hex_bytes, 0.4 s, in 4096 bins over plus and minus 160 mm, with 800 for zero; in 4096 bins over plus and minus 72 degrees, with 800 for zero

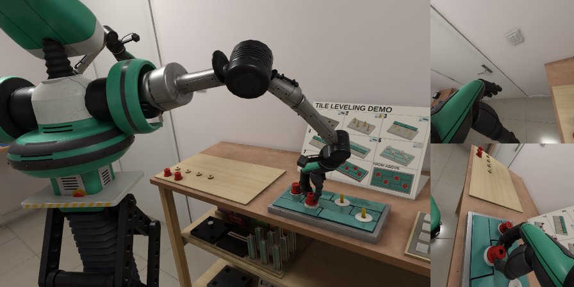R 240 495 817, 0 100 0, -31 0 95, 18, tips 14 31 123, 24 66 125, 6 62 124, -10 41 58, -22 41 53. L -380 117 1342, 0 100 0, -18 0 -98, 96, tips 15 12 123, 21 -106 124, 4 -106 125, -13 -107 122, -28 -104 102. Base. Camera 1412, -4 33 94, 99 13 0

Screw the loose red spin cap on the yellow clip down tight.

8127F08047FF804D41F6880080080080080080080380680C8008008007FB80B7EA800800800800800800000800800800800800800800800800800800800800800800800800800
